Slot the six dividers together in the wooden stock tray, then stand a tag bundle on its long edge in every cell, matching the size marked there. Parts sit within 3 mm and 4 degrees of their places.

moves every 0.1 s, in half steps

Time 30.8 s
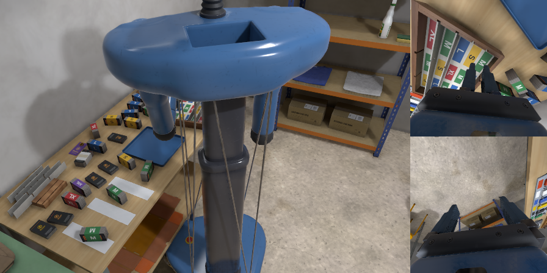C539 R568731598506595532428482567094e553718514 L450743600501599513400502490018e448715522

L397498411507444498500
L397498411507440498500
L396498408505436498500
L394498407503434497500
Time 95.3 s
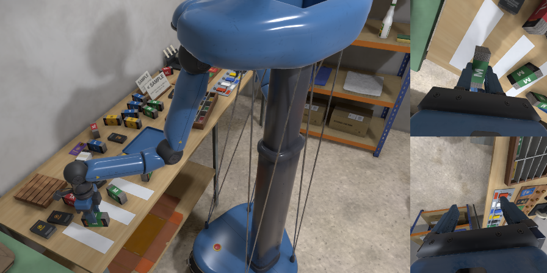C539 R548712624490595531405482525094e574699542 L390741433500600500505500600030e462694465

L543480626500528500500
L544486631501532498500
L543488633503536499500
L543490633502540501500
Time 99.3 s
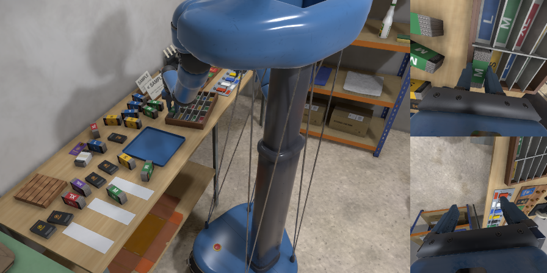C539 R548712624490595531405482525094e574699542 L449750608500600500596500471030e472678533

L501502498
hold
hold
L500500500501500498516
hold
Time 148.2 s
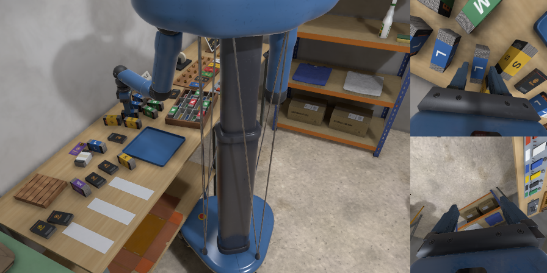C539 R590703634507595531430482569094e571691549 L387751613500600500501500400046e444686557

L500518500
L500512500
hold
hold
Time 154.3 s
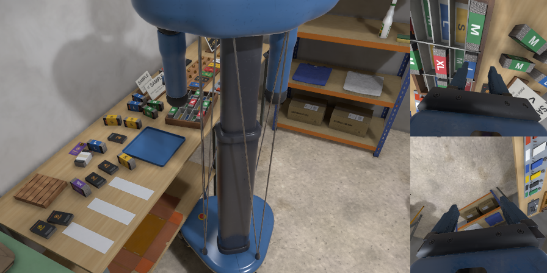C539 R590703634507595531430482569094e571691549 L449740627500600500404500529046e462690549

L397490434500502500540
L388500429499502502540
L384502427499502502540
L384502427499502502534
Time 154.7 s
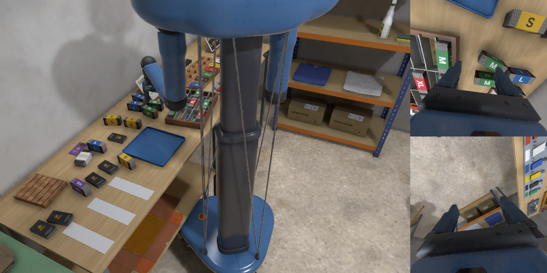C539 R590703633507595531430482569094e571691549 L422739610501600500405501531082e461690542

L388504429
L397506434499502502500
L410512444
L426520454
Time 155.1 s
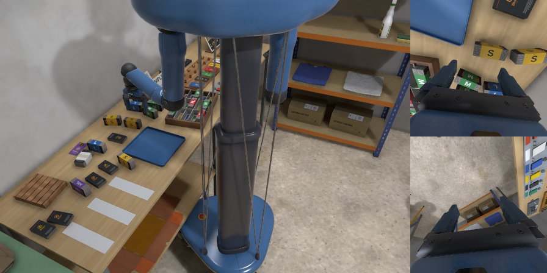C539 R590703634507595531430482569094e571691549 L401741597501600500405501532094e459690542

L444528468
L467534481
L486532492
L494522498
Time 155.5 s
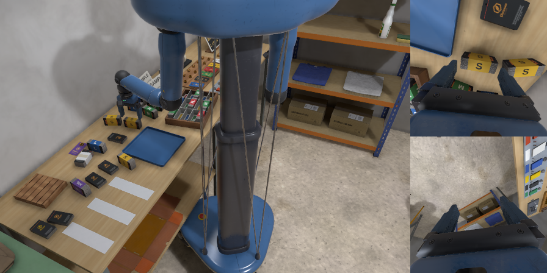C539 R590703634507595531430482569094e571691549 L394747593500600500405500532094e456690543

L498510499
hold
hold
L500506500
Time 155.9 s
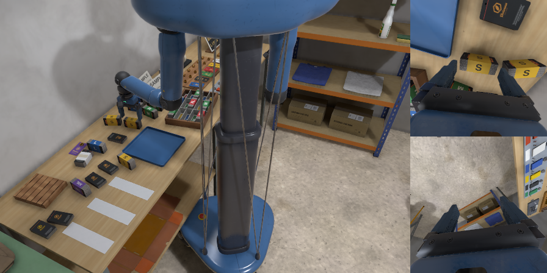C539 R590703634507595531430482569094e571691549 L394748593500600500405500532094e456690543

L500514500
L502520501
L502522501
L500516500
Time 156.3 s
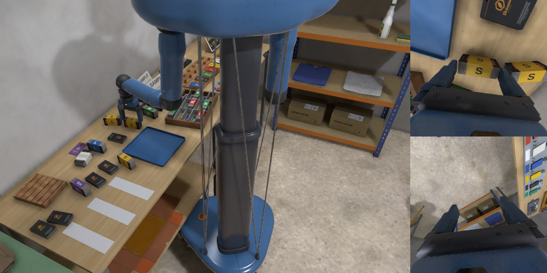C539 R590703634507595531430482569094e571691549 L394753593500600500405500532094e456690543

L500510500
hold
L500502500
L500500500500498500487
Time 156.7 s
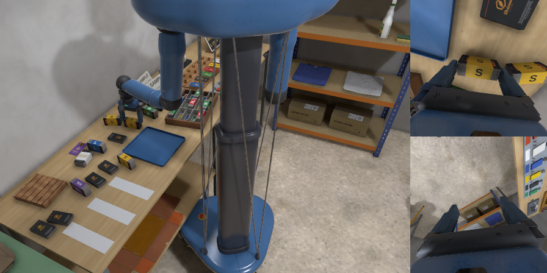C539 R590703634507595531430482569094e571691549 L394754593500600500405500532094e456690543

hold
L500498500500500500500
hold
hold
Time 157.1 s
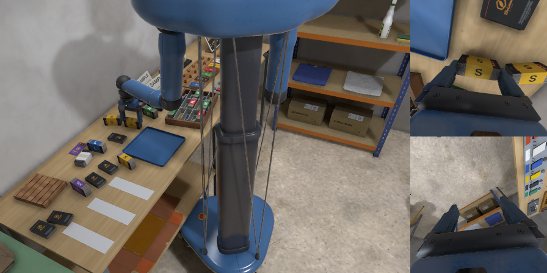C539 R590703634507595531430482569094e571691549 L394754593500600500405500531089e456690543

hold
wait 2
L500478500
L504456501500502500500
L526444510500506500500
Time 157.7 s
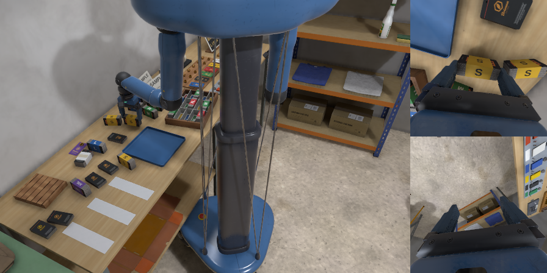C539 R590703634507595531430482569094e571691549 L395748594500600500405500532089e456690543

L557442520500516500500
L592450529500534500500
L616462539500552500500
L629470544501568498500
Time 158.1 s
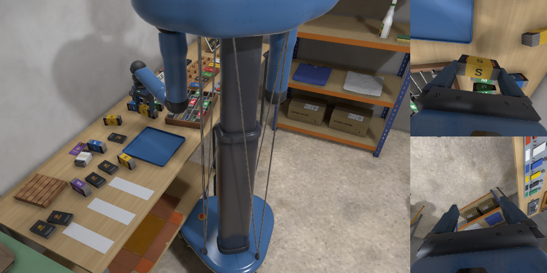C539 R590703634507595531430482569094e571691549 L413738600499600500416499554089e463691538

L632474547499580497500
L632480547499586497500
L632484547501590498500
L635486546501588498500
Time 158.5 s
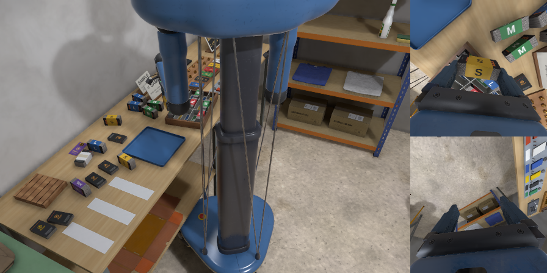C539 R590703634507595531430482569094e571691549 L446733611499600500473500596089e465691535

L635486546501584498500
L626486545501572498500
L617490541501558498500
L601500537501540498500
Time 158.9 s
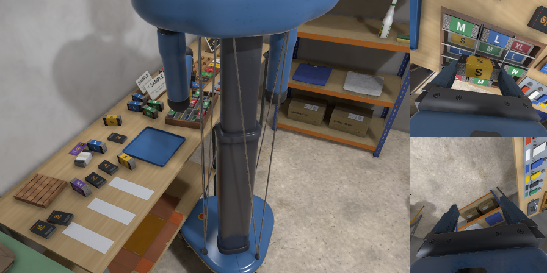C539 R590703634507595531430482569094e571691549 L473731620499600500523500597089e465691541

L583510530499522497500
L559522521501510498500
L535530514
L517526507500500500500
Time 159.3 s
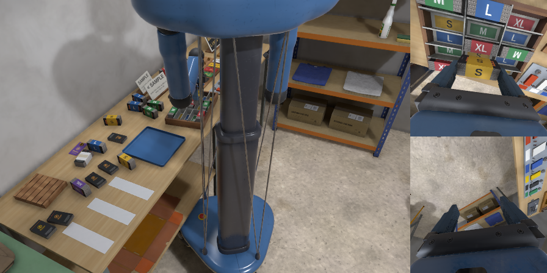C539 R590703634507595531430482569094e571691549 L484735623500600500529500596089e467690546

L504516501
hold
hold
hold
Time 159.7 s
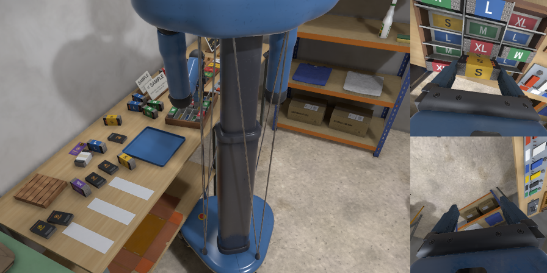C539 R590703634507595531430482569094e571691549 L484737624500600500529500596089e467690547

L500508500
L500518500
L500532500
L500540500
